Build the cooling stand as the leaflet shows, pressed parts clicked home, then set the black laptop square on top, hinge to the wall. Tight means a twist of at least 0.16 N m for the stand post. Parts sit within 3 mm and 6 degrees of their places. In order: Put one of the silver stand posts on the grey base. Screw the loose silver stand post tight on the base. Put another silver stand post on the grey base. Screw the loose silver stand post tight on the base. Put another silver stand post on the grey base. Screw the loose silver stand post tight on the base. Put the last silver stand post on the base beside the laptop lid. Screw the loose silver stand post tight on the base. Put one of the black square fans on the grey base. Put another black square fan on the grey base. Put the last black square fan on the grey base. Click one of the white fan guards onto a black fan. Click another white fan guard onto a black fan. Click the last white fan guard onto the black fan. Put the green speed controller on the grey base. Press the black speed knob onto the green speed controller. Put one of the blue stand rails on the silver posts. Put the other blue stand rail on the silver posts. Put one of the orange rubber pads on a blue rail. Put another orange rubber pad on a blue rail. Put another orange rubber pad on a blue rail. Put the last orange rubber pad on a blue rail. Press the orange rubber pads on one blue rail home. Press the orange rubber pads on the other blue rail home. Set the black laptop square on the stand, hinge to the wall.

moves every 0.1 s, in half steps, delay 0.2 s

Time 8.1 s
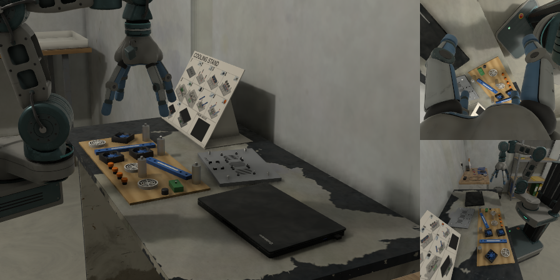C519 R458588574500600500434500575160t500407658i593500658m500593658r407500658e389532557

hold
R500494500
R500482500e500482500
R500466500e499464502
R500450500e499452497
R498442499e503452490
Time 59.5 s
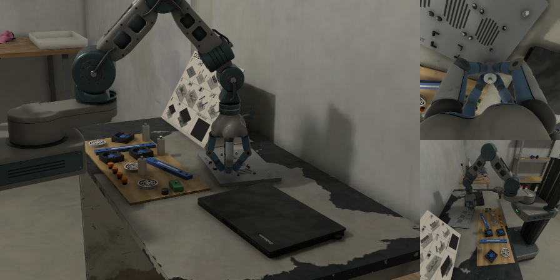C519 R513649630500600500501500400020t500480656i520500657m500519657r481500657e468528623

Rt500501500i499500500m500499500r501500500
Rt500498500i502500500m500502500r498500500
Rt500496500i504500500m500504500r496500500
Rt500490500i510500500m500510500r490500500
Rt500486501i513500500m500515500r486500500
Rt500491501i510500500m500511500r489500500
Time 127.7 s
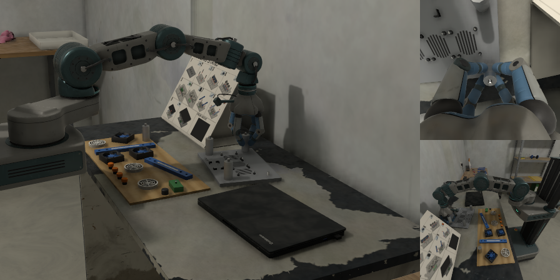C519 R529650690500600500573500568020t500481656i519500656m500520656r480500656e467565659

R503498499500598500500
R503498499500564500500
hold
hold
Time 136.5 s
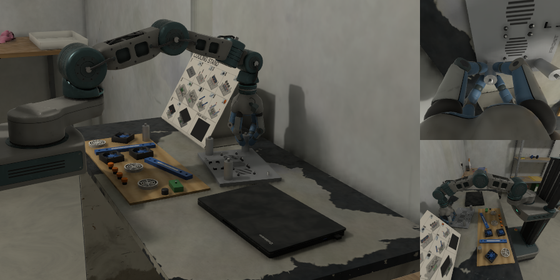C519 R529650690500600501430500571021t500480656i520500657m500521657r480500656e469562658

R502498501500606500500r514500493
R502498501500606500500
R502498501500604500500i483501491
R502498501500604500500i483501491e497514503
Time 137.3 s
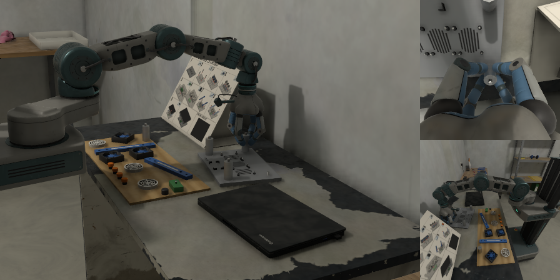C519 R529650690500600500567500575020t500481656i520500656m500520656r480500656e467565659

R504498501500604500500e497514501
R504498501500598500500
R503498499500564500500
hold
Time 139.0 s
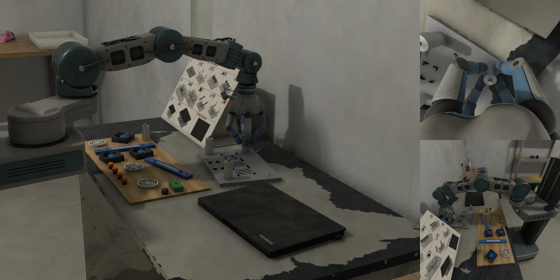C519 R529650690500600500599500516024t500479656i522500657m500522657r478500656e466566659

R500498500500396500500i502500500m500502500r498500500
R498500499499394502500t500498501i503500501m500502501r498500501
R500500500500396500500t500497501m500502501r497500501
R500500500500396500500
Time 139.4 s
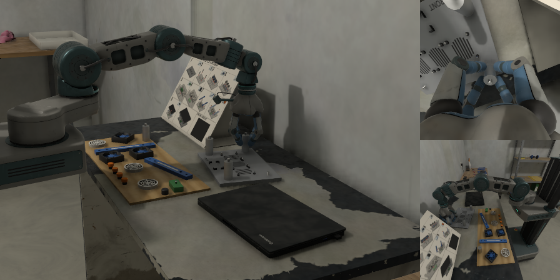C519 R529650690500600500562500578029t500477656i524500657m500525657r476500657e467565659

R500498500500396500500t500498501i502500500m500502500e504494499
R500498500500396500500
R501500498500396500500m500501500
R500500500500396500500e504494499
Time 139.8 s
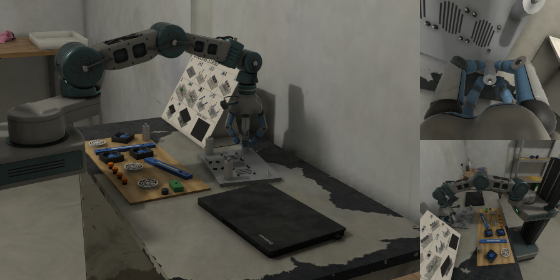C519 R529650690500600500492500600034t500474657i527500657m500527657r474500657e468563658

R499500502500396500500
R500500500500396500500
R500498500500396500500e503494499
R500498500502396501500
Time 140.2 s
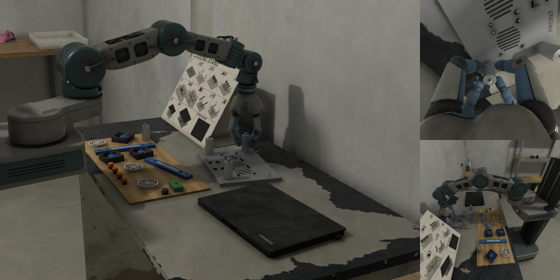C519 R529650690500600500426500567035t500473658i527500657m500527657r474500657e469561658

R498500499500396500500
R501500498500396500500
R500498500500402500500
R500500500500438500500e500498500
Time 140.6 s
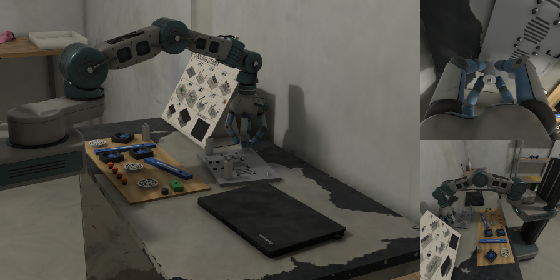C519 R529650690500600500400500498035t500473658i527500657m500527657r474500657e470560657

R500500500500476500500
hold
hold
hold
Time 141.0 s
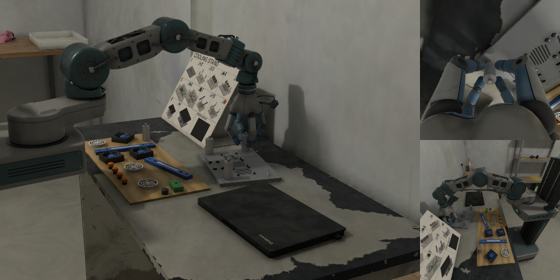C519 R529650690500600500405500470035t500473658i527500657m500527657r474500657e470560657

R500500500500506500500t500511500i489500500m500488500r511500500
R500500500500518500500t500503499i497500499m500496499r503500499
R500500500500550500500t500507497i490500496m500490496r510500496
R500500500500584500500t500502500i499500500m500499500r501500500
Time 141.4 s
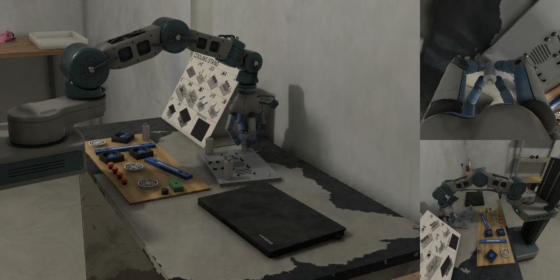C519 R529650690500600500403500476023t500479658i522500657m500521658r479500658e470560657

R500500500500600500500t500506499i493500498m500492498r507500498
R500498500500604500500t500510496i487500495m500486494r514500494e492510504
R500500500500604500500t500513494i482500492m500481491r519500491
R500500500500604500500
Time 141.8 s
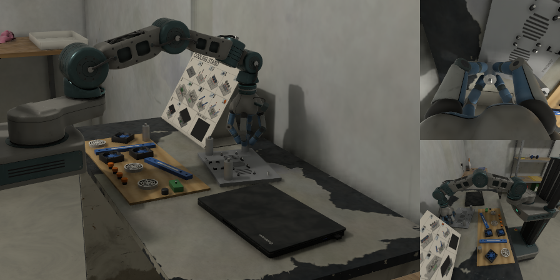C519 R529650690499600500408499540021t500480657i520500657m500520657r480500657e469561658

R500500500500604500500r517500491
R500500500498606499500
R500500500498606499500i484500491e494514506
R500500500500604500500
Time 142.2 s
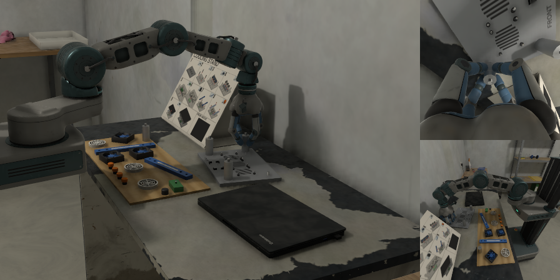C519 R529650690500600500461500592020t500480657i519500657m500519657r480500657e468562658

R500500500500604500500
R500500500500604500500
R500500500500604500500
R500500500500604500500e497510501
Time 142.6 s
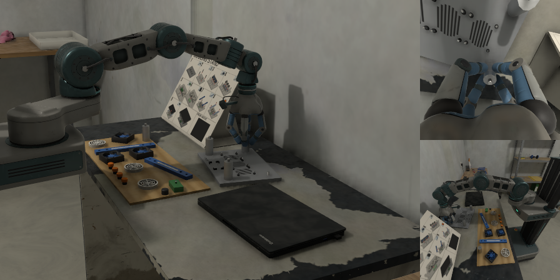C519 R529650690500600500535500594020t500480657i519500656m500519657r480500657e467564659

R500500500500604500500
R498500499500604500500
R498500499500604500500e497510501
R500500500500598500500
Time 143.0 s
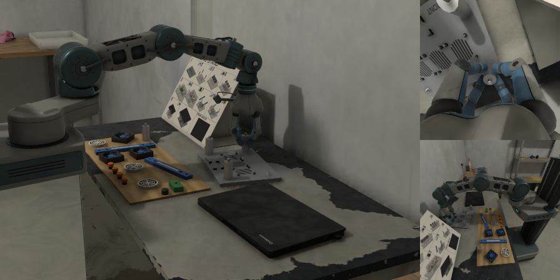C519 R529650690500600500589500545020t500480657i519500656m500519657r480500657e467565659

R500500500500564500500
hold
hold
Rt500510496i486500493m500485493r514500493
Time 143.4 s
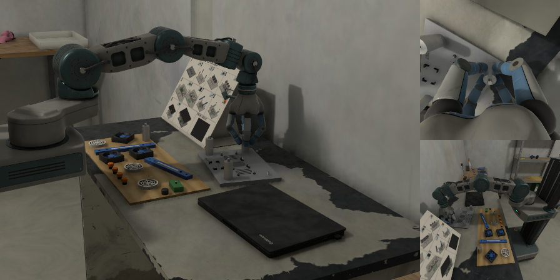C519 R529650690500600500600500499020t500481657i519500656m500519657r480500657e466567659

Rt500508497i489500495m500488495r512500495
R498500499500496500500t500504498i494500497m500494497r506500497
R498500499500492500500t500500499i499500500m500499500r501500500
R500500500499468502500t500498500i502500500m500502500r498500500
R500500500499432502500t500496500i504500500m500504500r496500500
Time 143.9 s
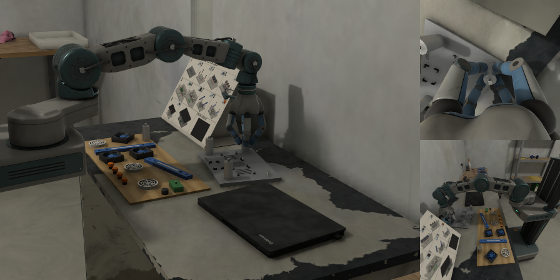C519 R529650690500600500600500502022t500480657i520500657m500520657r480500657e466566659

R500500500502406501500t500494500i506500500m500506500r494500500
R500500500502396501500i506500500m500506499e499494496
R501498498500396500500i503500501m500503500r497500500
R500500500500396500500
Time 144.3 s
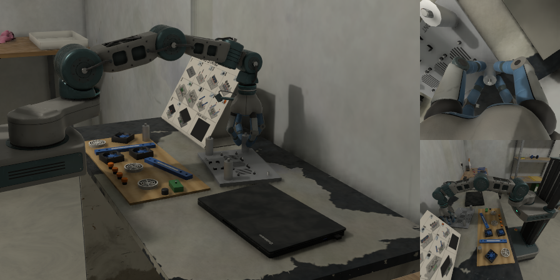C519 R529650690500600500582500558033t500474657i526500657m500526658r474500657e467565658

R500498500500396500500
R500500500500396500500e503492499
R500500500500396500500
R500500500500396500500
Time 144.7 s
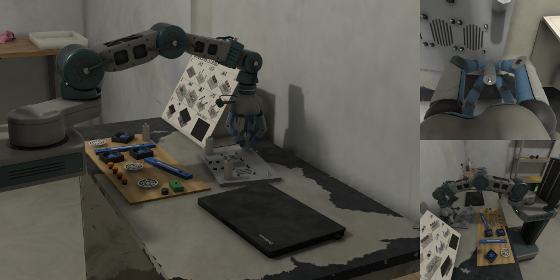C519 R529650690500600500520500598035t500473657i527500658m500527658r473500657e468563658

R501498498500396500500e503494499
R500500500502396501500
R499500502502396501500
R500500500500396500500
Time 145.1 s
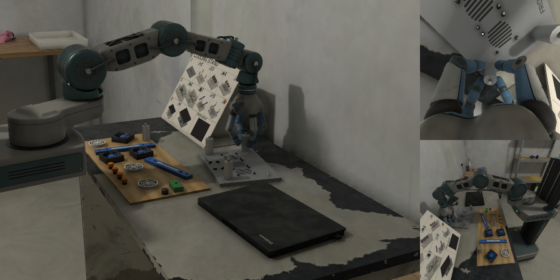C519 R529650690499600500448500585035t500473657i527500658m500527658r473500657e469562658

R501498498500396500500e501494498
R500498500500396500500
R500500500500396500500
R500500500500396500500
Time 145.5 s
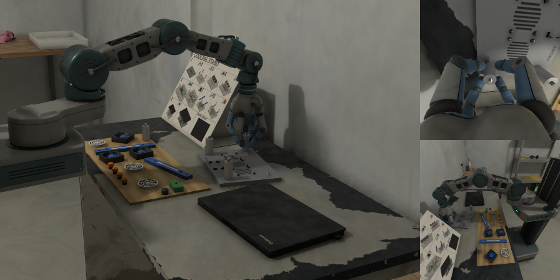C519 R529650690499600500404499526035t500473657i527500658m500527658r473500657e470561657

R501500498502418501500
R500500500502458501500
hold
hold
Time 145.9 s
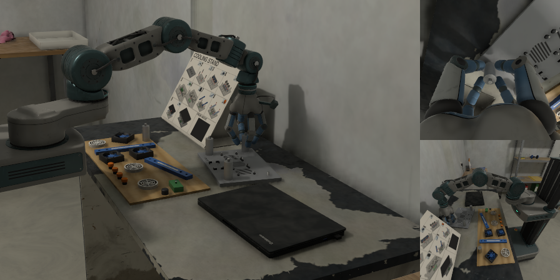C519 R529650690499600500404499471035t500473657i527500658m500527658r473500657e471559656

hold
R500498500501506498500t500505500i493500500m500494500r506500500
R500498500501518498500t500503500i497500499m500498499r502500499
R500500500500552500500t500505498i492500497m500492497r508500497e494508504
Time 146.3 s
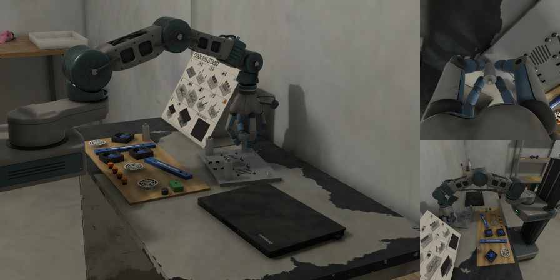C519 R529650690499600500404500472033t500474657i526500658m500526658r474500657e471559656

R500502500499584502500t500505500i494500500m500495500r505500500
R500500500498600499500t500504501i496500501m500497501r503500501
R500500500498604499500t500498501i501500500m500502501r498500501
R500502500500604500500t500502498i493500496m500494497r506500497
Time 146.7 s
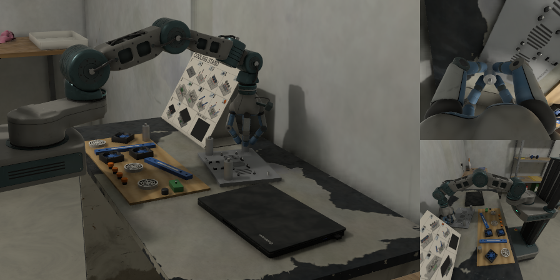C519 R529649690500600500403500523023t500479658i521500658m500521657r479500657e470560657

R500502500500604500500t500507495i487500492m500487493r513500493e494512504
R500500500500604500500t500510494i483500491m500484491r516500491
R500498500500604500500t500508496m500485492r515500492
R500498500500604500500
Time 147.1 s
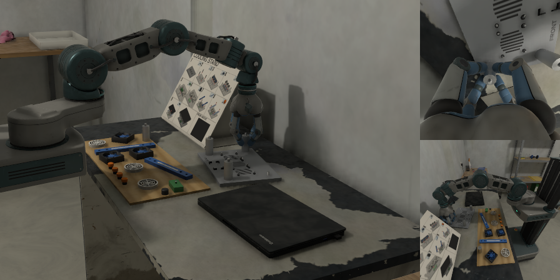C519 R529650690500600500445500583021t500480656i519500656m500520656r480500656e469562658

R500498500500606500500
R500498500500606500500e494514504
R500498500500604500500
R500498500500604500500
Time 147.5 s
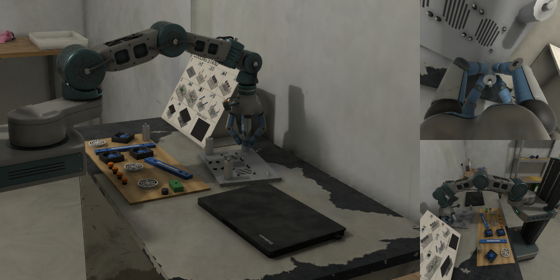C519 R529650690500600500517500599020t500480656i519500656m500519656r480500656e468564658

R501498498499604502500
R501498498499604502500
R500498500500604500500e493512502
R498498499498604499500
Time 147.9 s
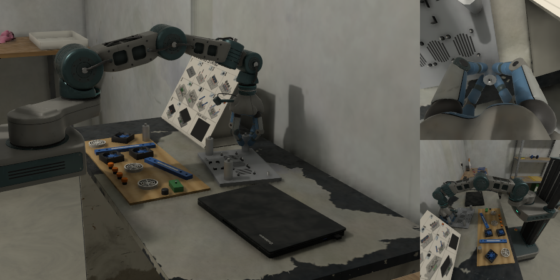C519 R529650690499600500580501560020t500480656i519500656m500519656r480500656e468565658

R498498499498598499500
R499498497500562500500
R499498497500524500500
hold
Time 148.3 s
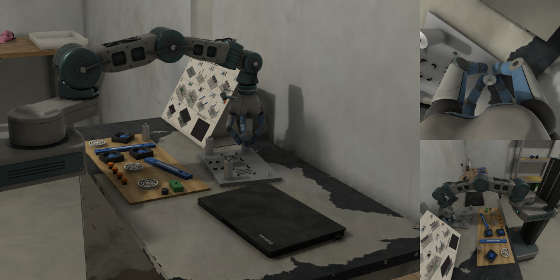C519 R529650690500600500600500501020t500480656i519500656m500520656r480500656e467567659

hold
R499498497500494500500t500505498i488500495m500489495r511500495
R499498497500482500500t500502499i496500498m500496498r504500498
R498498499500448500500t500499500i501500500m500501500r499500500
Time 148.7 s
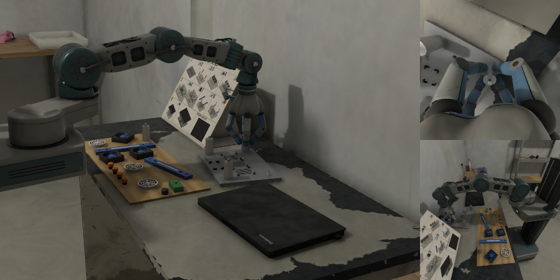C519 R529650690500600500600500500021t500480656i519500656m500520656r480500656e467567659

R498498499500414500500t500497500i503500500m500503500r497500500
R501498498500398500500e504496499
R500498500500396500500
R500500500500396500500
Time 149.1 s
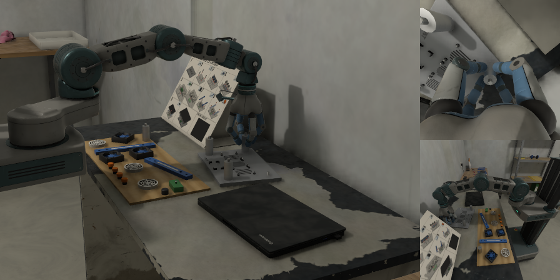C519 R529650690500600500587500550026t500477656i522500657m500523656r477500656e467565659

R500500500500396500500i502500500m500501500r499500500
R501500498499396502500t500498501i503500501m500503501r498500501e505498497
R500500500499394502500t500497501i503500501r497500501
R500500500500394500500t500497501i503500501m500503501
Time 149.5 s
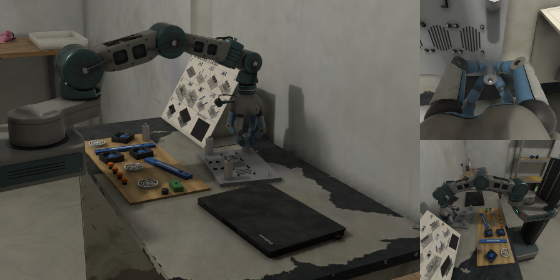C519 R529650690500600500530500596028t500476656i524500657m500524656r476500656e468564658

R500500500500396500500t500498501
R500498500500396500500e501492498
R500500500502396501500r499500500
R500500500502396501500
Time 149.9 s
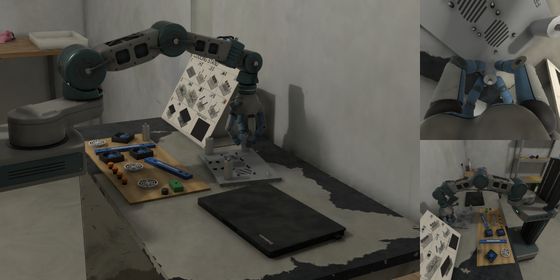C519 R529650690500600500456500590034t500473657i526500657m500526657r474500657e469562658

R500498500500396500500
R499498502500396500500e501492498
R500498500500396500500
R501500498500396500500
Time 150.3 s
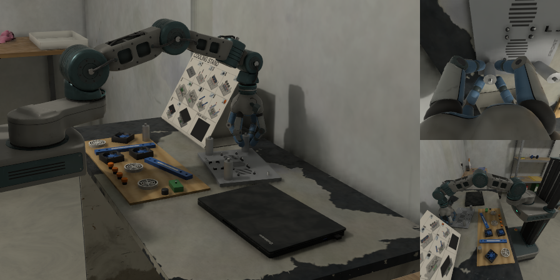C519 R529650690499600500406499535034t500473657i526500658m500526657r473500657e470561657

R501500498502402501500e501496496
R500500500502438501500
R499500502500476500500
R500500500
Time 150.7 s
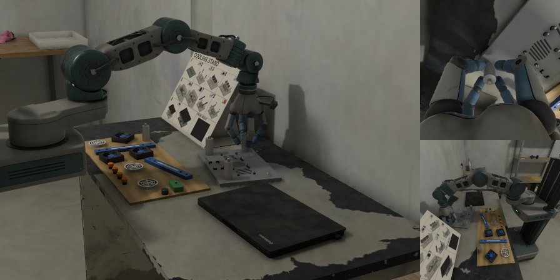C519 R529650690499600500404499472034t500473657i526500658m500526657r473500657e470560656

hold
hold
R500500500500506500500t500511500i489500500m500489500r511500500
R500500500500516500500t500503499i495500499m500496499r504500499
R500500500500544500500t500504500i496500500m500497500r503500500
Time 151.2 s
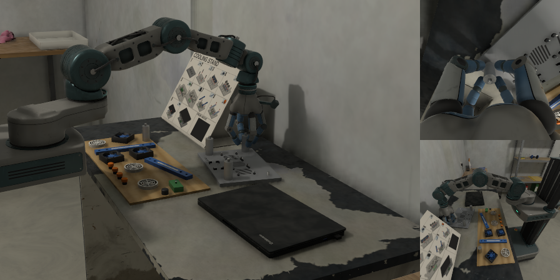C519 R529650690499600500404499471034t500473657i526500658m500526657r474500657e470560657

R500500500500570500500t500502499i498500499m500499499r501500499
R500500500500582500500t500507498i491500497m500491497r509500497
R500500500500586500500t500511495i484500492m500484493r516500493
R500500500498586499500t500513494i481500490m500481491r518500491
